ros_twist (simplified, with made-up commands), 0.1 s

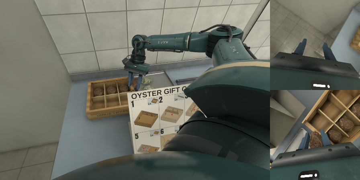R 439 -363 133, -14 31 -94, 92 38 -1, 37. L 483 218 205, 57 -10 -82, -16 -99 1, 56. Base. Head -42 46. Camera 89 -54 576, 52 -47 -72, -67 -74 0

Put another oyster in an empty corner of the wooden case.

right_twist: {linear: {x: -0.027, y: 0.138, z: -0.050}, angular: {x: 0.02, y: -0.01, z: 1.45}}
right_gripper: {position: 0.027}
left_twist: {linear: {x: 0.000, y: 0.000, z: 0.000}, angular: {x: 0.00, y: 0.00, z: 0.00}}
left_gripper: {position: 0.056}
cmd_vel: {linear: {x: 0.000, y: 0.000}, angular: {z: 0.00}}
head: {pan: 0.00, tilt: 0.00}
